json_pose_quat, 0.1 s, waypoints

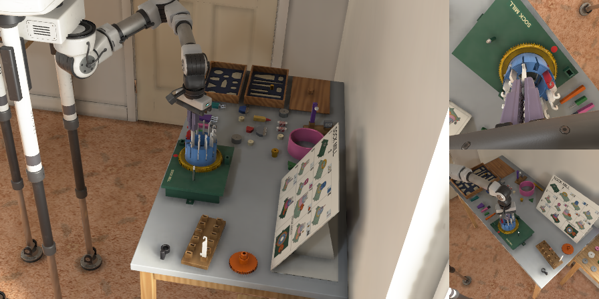R 629 -47 209, 0 1 -100, -87 49 0, 4. Base. Camera 937 -1577 1272, -10 80 -59, 98 17 5
{"arm": {"position": [0.629, -0.047, 0.209], "rotation": [0.001, -0.507, 0.862, 0.003], "gripper": 0.004}, "base": [0.000, 0.000, 0.000]}

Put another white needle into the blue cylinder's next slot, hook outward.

{"arm": {"position": [0.629, -0.047, 0.203], "rotation": [0.004, -0.501, 0.866, 0.001], "gripper": 0.000}}
